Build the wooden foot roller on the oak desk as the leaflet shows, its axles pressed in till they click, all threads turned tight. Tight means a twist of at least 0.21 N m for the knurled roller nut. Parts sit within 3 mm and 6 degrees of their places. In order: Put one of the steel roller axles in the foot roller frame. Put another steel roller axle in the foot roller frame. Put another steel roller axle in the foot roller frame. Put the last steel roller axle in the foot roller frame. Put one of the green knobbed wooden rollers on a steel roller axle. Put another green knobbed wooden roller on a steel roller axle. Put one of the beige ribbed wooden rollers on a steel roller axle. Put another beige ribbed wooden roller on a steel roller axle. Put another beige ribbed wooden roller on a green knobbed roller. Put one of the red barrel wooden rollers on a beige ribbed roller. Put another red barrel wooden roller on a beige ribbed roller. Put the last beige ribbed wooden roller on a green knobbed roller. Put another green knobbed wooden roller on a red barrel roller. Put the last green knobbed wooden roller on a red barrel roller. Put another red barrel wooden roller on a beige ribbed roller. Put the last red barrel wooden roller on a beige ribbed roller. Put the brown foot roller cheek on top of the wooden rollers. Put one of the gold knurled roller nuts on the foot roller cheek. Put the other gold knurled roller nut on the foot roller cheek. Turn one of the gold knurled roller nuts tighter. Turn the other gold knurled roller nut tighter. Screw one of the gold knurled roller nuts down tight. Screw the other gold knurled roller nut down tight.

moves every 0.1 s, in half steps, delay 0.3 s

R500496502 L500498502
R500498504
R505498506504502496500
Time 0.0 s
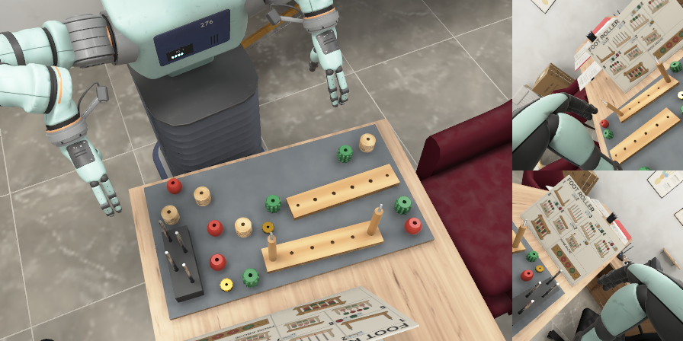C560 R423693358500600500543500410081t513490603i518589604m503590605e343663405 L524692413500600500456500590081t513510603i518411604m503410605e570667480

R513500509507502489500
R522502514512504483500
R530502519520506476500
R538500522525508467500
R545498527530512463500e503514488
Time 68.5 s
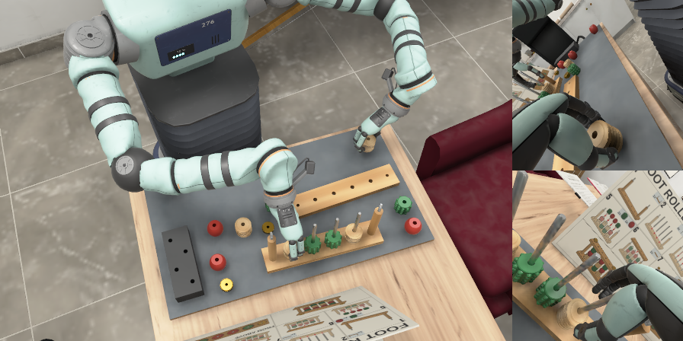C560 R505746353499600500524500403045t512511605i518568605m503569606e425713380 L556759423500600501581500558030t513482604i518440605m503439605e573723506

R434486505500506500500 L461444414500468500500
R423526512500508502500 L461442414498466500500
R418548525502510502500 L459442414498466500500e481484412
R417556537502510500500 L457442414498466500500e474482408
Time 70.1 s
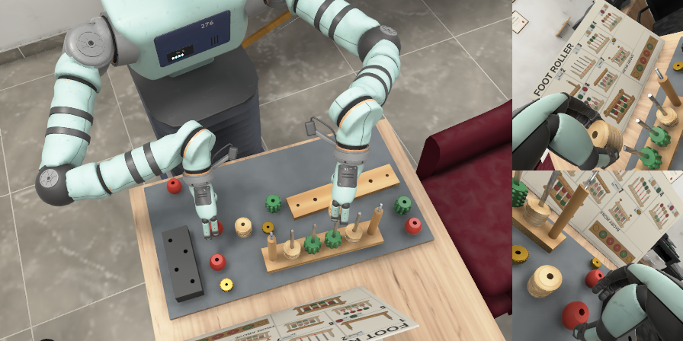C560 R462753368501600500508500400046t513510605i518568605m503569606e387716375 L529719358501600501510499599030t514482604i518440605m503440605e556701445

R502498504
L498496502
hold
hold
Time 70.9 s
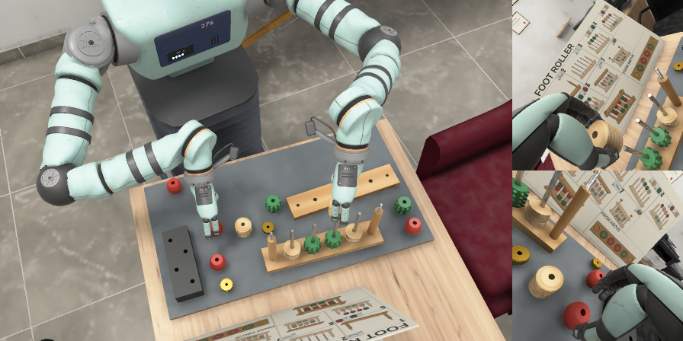C560 R463754368500600500508500400046t513510605i518568605m503569606e388716375 L529719358501600500510500599030t514482604i518440605m503440605e556701446

L498522502
L498518502
hold
hold
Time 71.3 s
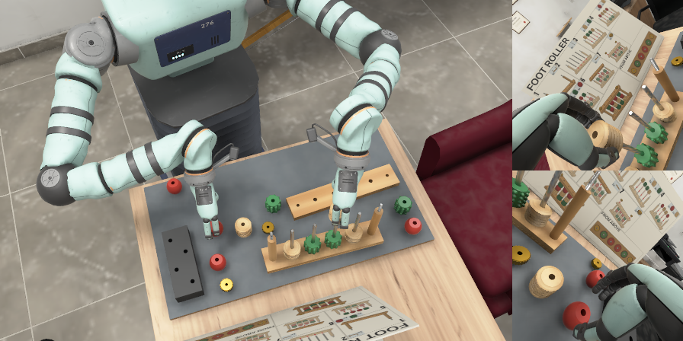C560 R463754368500600500508500400046t513510605i518568605m503569606e388716375 L529726359500600499510501599030t514482604i518440605m503440605e557706447

hold
hold
hold
L500498504
hold
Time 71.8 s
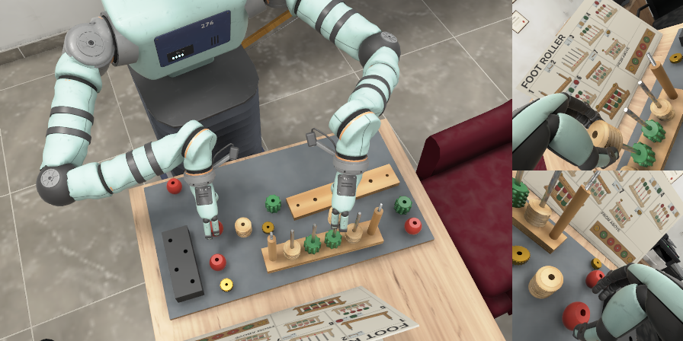C560 R463753368500600500508500400046t513510605i518568605m503569606e388716375 L529729359500600499510501599030t514482604i518440605m503440605e557707448

Lt500487497
L500496504
hold
R500500502 L500500504
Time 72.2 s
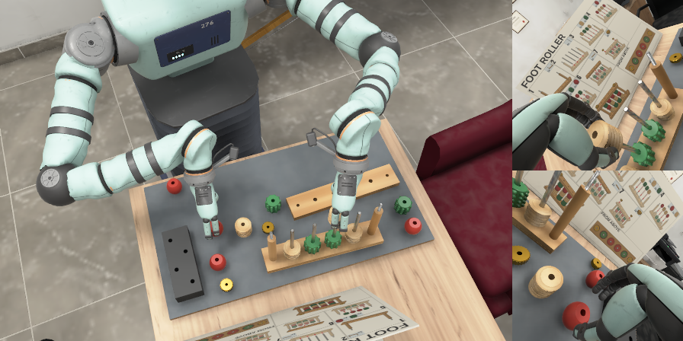C560 R463753368500600500508500400046t513510605i518568605m503569606e388716375 L529729359500600499510501599030t514482604i518440605m503440605e557707448

R500516504 L500518502
R501534506t500503500i500497500m500497500 L498540502
R503538506t500509500i500491500m500491500 L500562502500500498500
R500528502t500512500i500488500m500488500 L500576502t500490499i499507499m501503499
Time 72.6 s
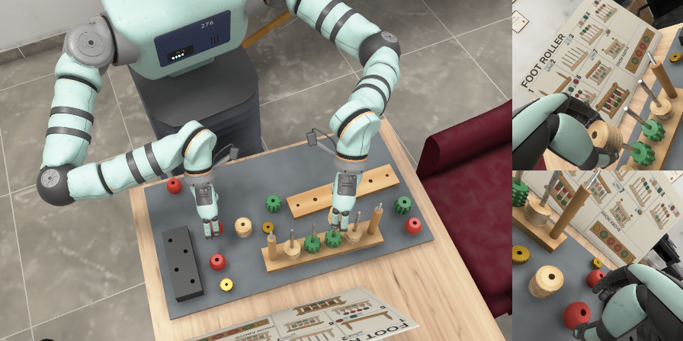C560 R463754368500600500508500400046t513510605i518568605m503569606e388716375 L529730359500600499510501599030t513482604i518439605m503440606e557707448

R498516502t500511500i500489500m500489500 L500568502t500497500i500502500m500501500
Rt500503499i499499500m501499499 L498548504t500501500i500499500m500499500
R500502504t501509498i499497499m501499498 L498524504i500499500m500499500
Rt501513497i499494498m501497498 Lt500502500i500499500m500498500
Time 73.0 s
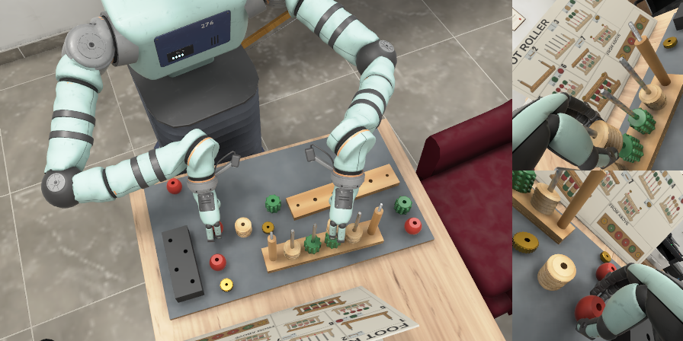C560 R463762368500600500508500400031t513517605i518560605m503561606e388722377 L529745359501600500510500599031t513483604i518439605m503439606e557715450

R498500502 Lt500502500i500498500m500498500
Rt501514497i500491498m500493499 Lt500506500i500494500m500493500
Rt500514497 Lt500505500m500494500
hold
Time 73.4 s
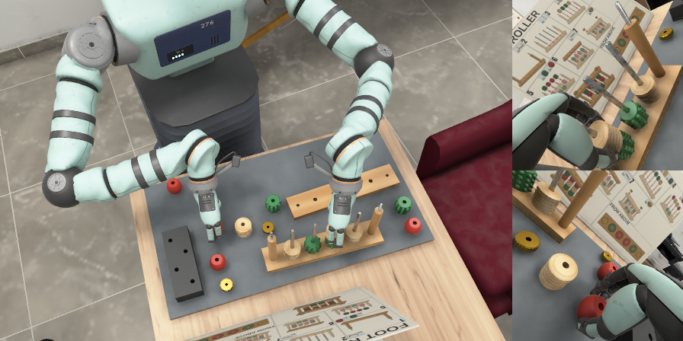C560 R463762369500600500508500400031t513518605i518560605m503562605e388722377 L529750359501600499510500599035t513484604i518437606m503437606e556719451

L500496500m500499499
L500496498
hold
hold
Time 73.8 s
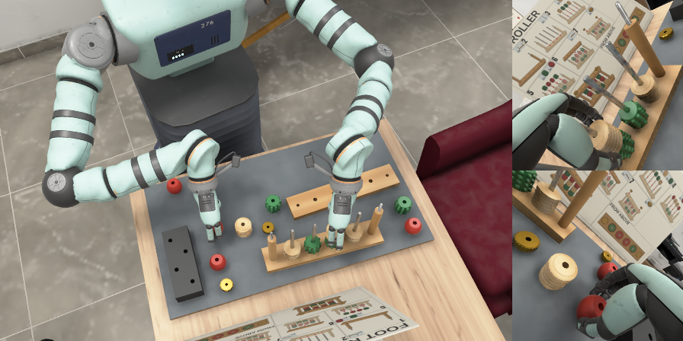C560 R463762368501600500508500400030t513518605i518560605m503562605e388722377 L529749359501600499510500599046t513489604i518432606m503431606e556719451

hold
R504480496500502502500 L496472504
R510458485 L496446504
R525438471500504500500 L493422509500502500500
R536428458498506500500 L486408516500504500500
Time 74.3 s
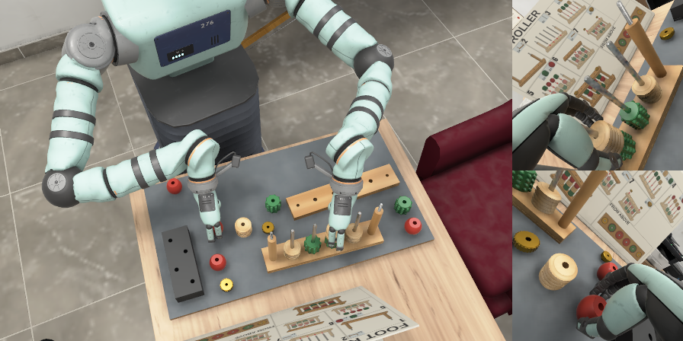C560 R463762368501600500508500400030t513518605i518560605m503561606e388722377 L529749358501600499510500599046t513490604i518431606m503431605e556719450

R542422457498506500500 L472416525500506500500
R544422461500506498500 L458440537500510500500
R549420467500506498500 L441476548500514500500
R549420471498506500500 L427506556500518500500
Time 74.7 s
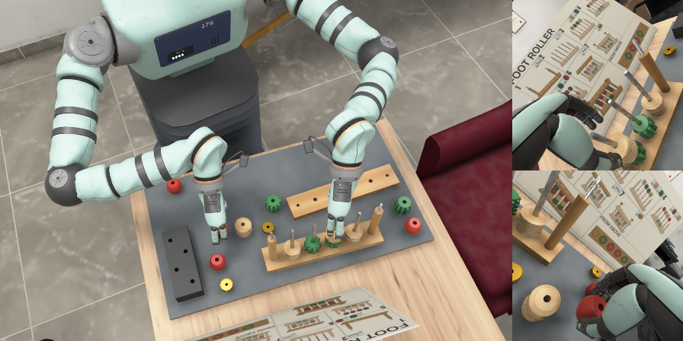C560 R468751362499600500504500400030t513518605i518560605m503562606e394714374 L528734360501600499512501599046t513490604i518431606m503431605e558710449

R552420477498506500500 L422522558502520502500
R557422484498506498500e569460511 L418526559502520502500
R559432490498506498500e574468516 L411528555502520502500e485530493
R562448496500508498500 L409528552502520502500
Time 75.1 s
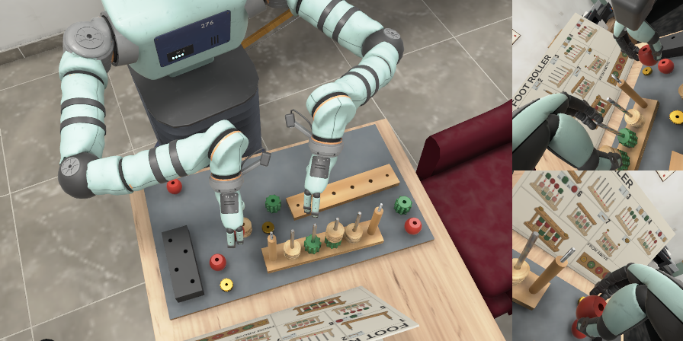C560 R479734353499600500500500400030t513518605i518560605m503562606e406703373 L515728369501600498522501598046t513490604i518431606m503431605e560708451

R571480503500508498500 L410530548500520500500
R575510510498506500500 L408528544500520500500
R558528512498504500500 L406528540502520502500
R535530510498504498500 L405526538502520502500
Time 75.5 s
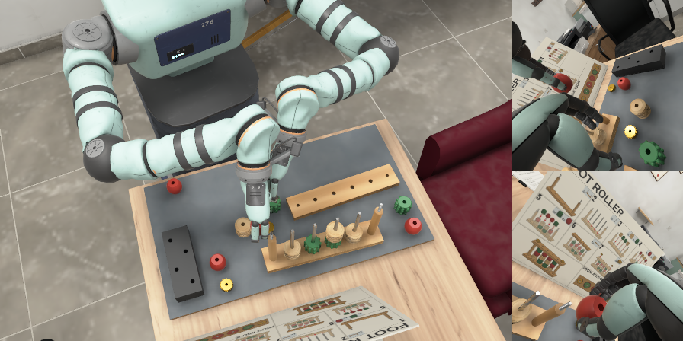C560 R493720351500600500494500400030t513518605i518560605m503562606e422694376 L496734381501600499536500593046t513490604i518431606m503431605e557713450

R515518507 L403526534500520500500
R500504504 L402526528500520500500
L400526526500520502500e437532470
L402526524500518502500e431534473
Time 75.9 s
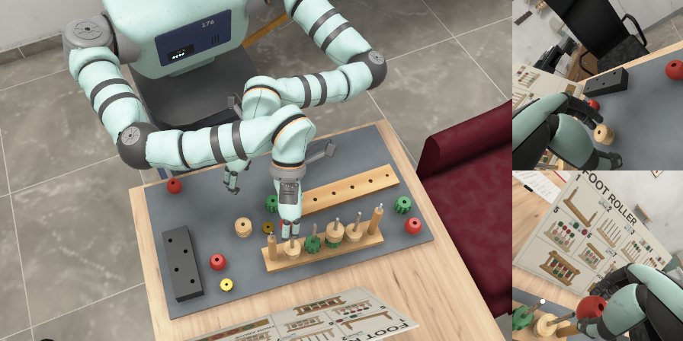C560 R506724352499600500490500401030t513518605i518560605m503562606e435695383 L476741390500600500550500587046t513490604i518431606m503431605e550717444

L402526520500518500500
L405524516500518500500
L423520512500516502500
L445512508500512502500
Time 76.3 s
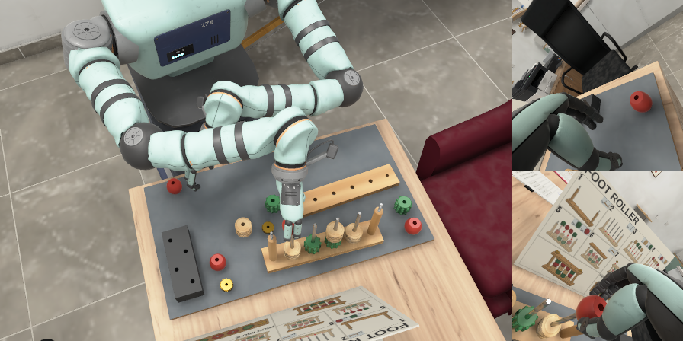C560 R507725352500600500490500401030t513518605i518560605m503562606e436695383 L454748395500600500562500578046t513490604i518431606m503431605e536723436

L472506503
hold
hold
hold
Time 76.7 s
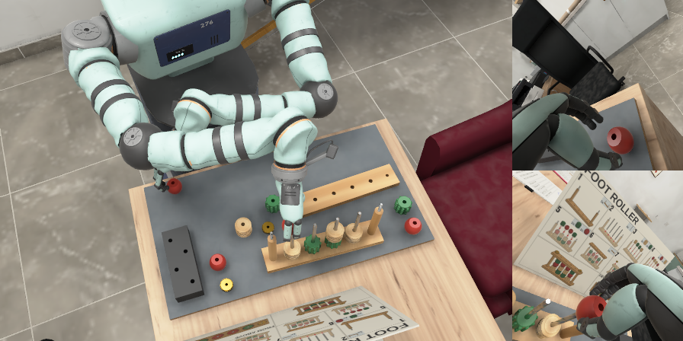C560 R507725352500600500490500401030t513518605i518560605m503562606e436695383 L436753397501600500571499570046t513490604i518431606m503431605e522726432

R502502504498500504500
R504508504499500506500
R504512504
R500514504
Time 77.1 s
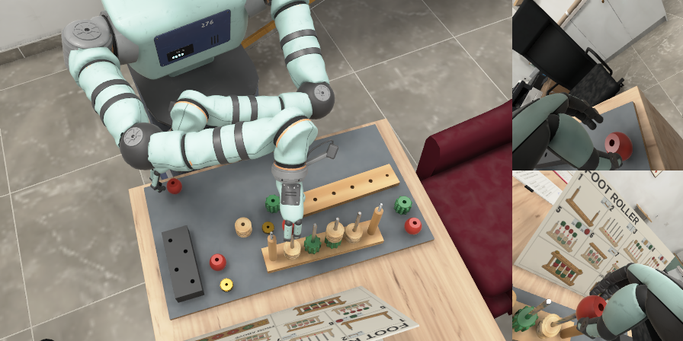C560 R507725352500600500490500401030t513518605i518560605m503562606e435695383 L435753397500600500572500570046t513490604i518431606m503431605e521726432

R498508502
hold
hold
hold
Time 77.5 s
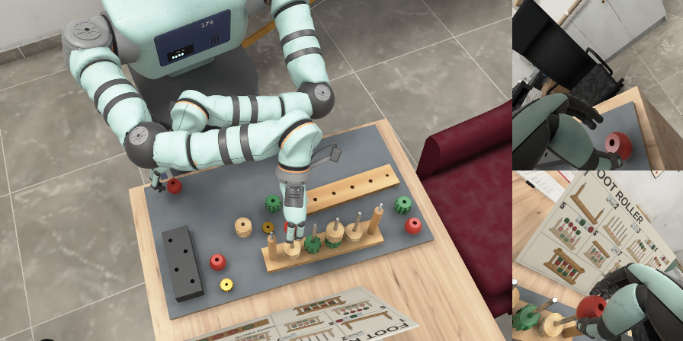C560 R508728353497600499490499401030t513518605i518560605m503562606e437697384 L436753397500600500572500570046t513490604i518431606m503431605e521726432

hold
R498518504 L500518502
R498542504 L502538502498500500500t500497500i500503500m500502500
R496564502 L502538502t500491500i500508500m500508500
R496574502t501510498i499494499m501495499 L500530502t500488500i500512500m500512500
